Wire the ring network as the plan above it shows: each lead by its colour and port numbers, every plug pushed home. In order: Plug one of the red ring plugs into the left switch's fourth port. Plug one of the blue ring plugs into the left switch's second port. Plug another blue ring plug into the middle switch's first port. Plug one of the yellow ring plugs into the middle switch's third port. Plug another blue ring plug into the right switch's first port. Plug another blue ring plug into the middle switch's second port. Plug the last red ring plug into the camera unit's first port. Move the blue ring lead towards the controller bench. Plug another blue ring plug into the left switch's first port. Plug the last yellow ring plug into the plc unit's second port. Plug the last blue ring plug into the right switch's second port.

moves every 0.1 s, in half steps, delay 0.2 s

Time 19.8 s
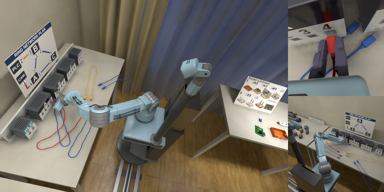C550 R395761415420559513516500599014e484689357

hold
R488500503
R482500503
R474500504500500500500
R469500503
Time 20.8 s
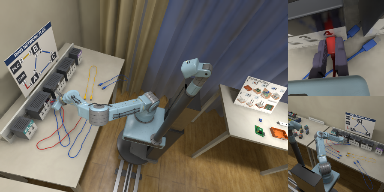C550 R393761415421560513516500599014e483689358

hold
hold
R500500500
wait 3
R500500500500500500510
R500500500500500500506
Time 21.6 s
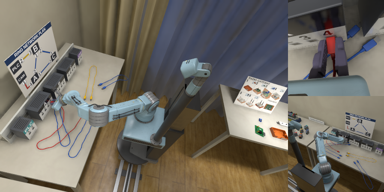C550 R393761415420559513516500599014e483690358

hold
hold
R502496499
R507490497
R518478497500502500507
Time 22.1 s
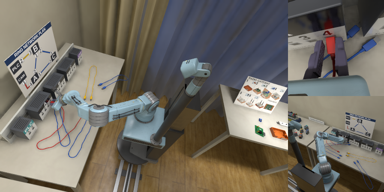C550 R393761416420559513516500599021e483689358

R529462497500508500500
R546452497498516501511
R565460496499524503500
R580478496500528504500
R591496497500530504500
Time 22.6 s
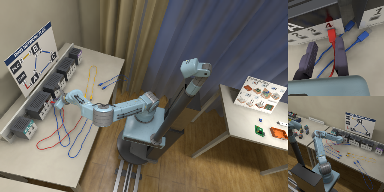C550 R403751415421558521527501596034e492681352

R592508500500534504500
R590514499500536504500
R582514500501536504500
R574514501501538502500
R566512500500538500500
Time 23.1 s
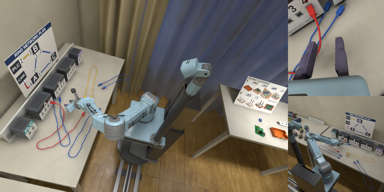C550 R427752414429555544554503584034e508683337

R560510500501538497500
R554510500501538497500
R549510500499538498500
R547508499499536498500
R547506499499536496500
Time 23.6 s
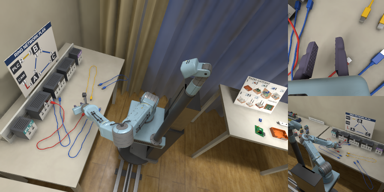C550 R443755414449555566580503560034e518683332

R545506500499536496500
R543508500499538496500
R542508498499538496500
R542506498497536497500
R542506498497536499500
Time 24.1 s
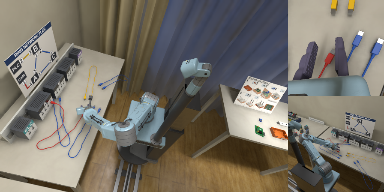C550 R455757414475557578596501529034e519679333

R540506497499538498500
R536510499499538496500
R530518501497534497500e477510507
R522524502497530499500e475518503
R514524503500522500500e476520505
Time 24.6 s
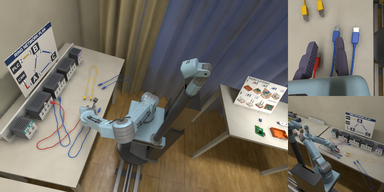C550 R465759414503559581600500496034e516678335

R506518504500514500500
hold
hold
hold
R497508508500502500500
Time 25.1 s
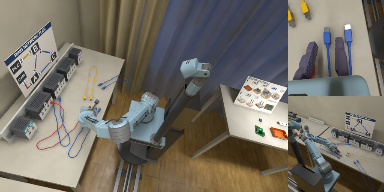C550 R467763415513559580599500484034e512681336

R491518516500506500496
R488528524500508500500
R487534527500510500496
R491536521500508500500
R494530513
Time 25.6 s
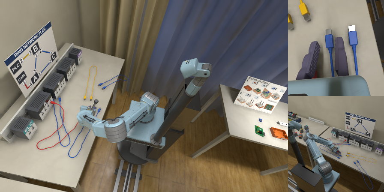C550 R465769419517559579598500479028e505686338

R500520504
R501512502
R500504500
hold
R500500500500500500472
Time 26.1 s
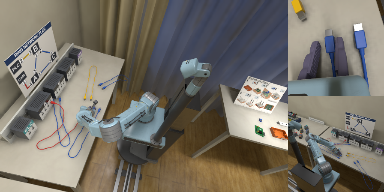C550 R465774421518559579597500478028e501690339

hold
hold
hold
hold
hold
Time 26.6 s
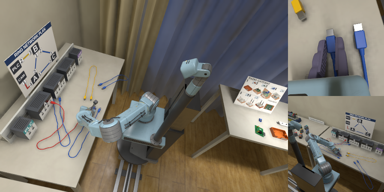C550 R465774421518559579597500478015e501690339

hold
hold
R500490500500498500500
R497478497500494500500
R489460494500488500500
R481446490500482500500e533464491
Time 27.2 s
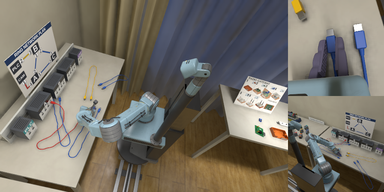C550 R464772421517559579598500479014e503688339

R466438485500476500500
R454440481500470500500
R449456479500466500500
R449474479500464500500
R448490482500464500500
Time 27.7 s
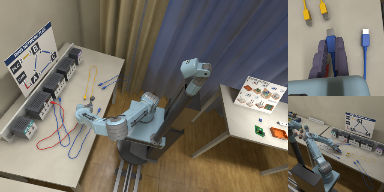C550 R456758417500559581600500500014e511678338

R448498484501464502500
R448498482501462502500
R449498479500462500500
R450498481498464501500
R450500481498464501500
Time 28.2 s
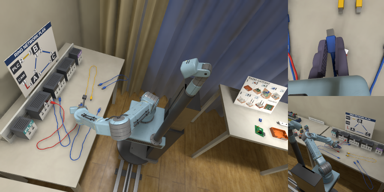C550 R442755412473559576594500534014e512677338

R451498480500464500500
R451498478500464500500
R449498479498464501500
R449498479498462501500
R451498480501464502500
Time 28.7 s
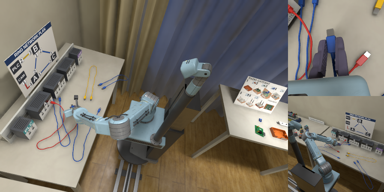C550 R429755406450560563578500563014e510677339

R451498478501464502500
R451498478500464500500
R453498480500464500500
R453500480498464501500e474498521
R451502480498464501500
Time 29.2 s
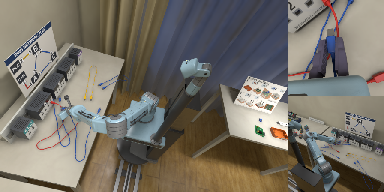C550 R415755401432559542552500585014e506679341

R450510487500466500500
R448522493500468500500
R451526500500474500500
R458522503500482500500
R471514503
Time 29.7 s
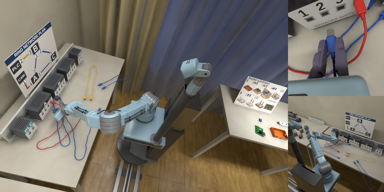C550 R402758397422560519523500597014e495682348

R482508503498496501500
R492502501
hold
R500500500
hold
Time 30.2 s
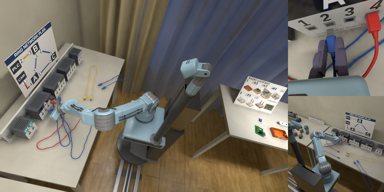C550 R396761397421560513517500599014e491684351

hold
R496498501
R491498504500498500500
R489500504
R488500503
R487500501
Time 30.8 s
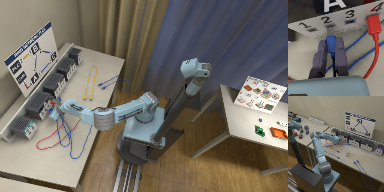C550 R395761398421560513516500599014e490684352

R486500501
R484498502
R478498504
R475498503
R469498503
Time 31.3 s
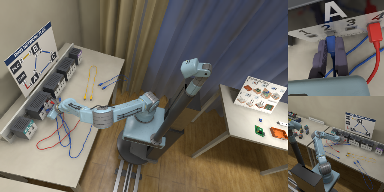C550 R392761398421560513516500599014e488684354

hold
hold
R490500502
R502500499
R504498499
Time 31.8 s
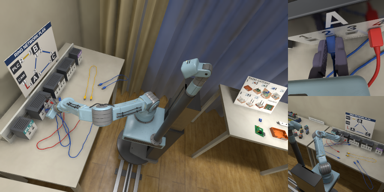C550 R391761399422561512515500599014e488684355

hold
hold
R500500500
hold
hold
hold
